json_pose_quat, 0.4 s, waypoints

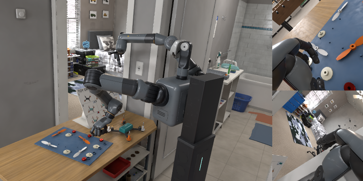R 685 -26 470, 24 -36 -90, 86 -36 37, 96, tips 17 -13 122, 29 106 123, 6 107 125, -18 107 121. L 371 331 78, 2 0 -100, 3 -100 0, 22, tips 17 -18 108, 26 -69 109, 6 -44 75, -13 -40 66. Base. Camera -689 1024 828, 70 -64 -32, -65 -75 8
{"right": {"position": [0.685, -0.026, 0.470], "rotation": [0.220, 0.823, 0.523, 0.006], "gripper": 0.096, "thumb": [0.017, -0.013, 0.122], "index": [0.029, 0.106, 0.123], "middle": [0.006, 0.107, 0.125], "ring": [-0.018, 0.107, 0.121]}, "left": {"position": [0.371, 0.331, 0.078], "rotation": [0.000, -1.000, -0.013, -0.011], "gripper": 0.022, "thumb": [0.017, -0.018, 0.108], "index": [0.026, -0.069, 0.109], "middle": [0.006, -0.044, 0.075], "ring": [-0.013, -0.040, 0.066]}, "base": [0.000, 0.000, 0.000]}

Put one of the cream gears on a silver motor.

{"right": {"index": [0.029, 0.106, 0.124]}, "left": {"position": [0.356, 0.356, 0.034], "rotation": [0.004, -0.998, 0.068, -0.008], "gripper": 0.015, "thumb": [0.017, -0.024, 0.108], "index": [0.025, -0.066, 0.109], "middle": [0.006, -0.043, 0.075], "ring": [-0.013, -0.040, 0.067]}}
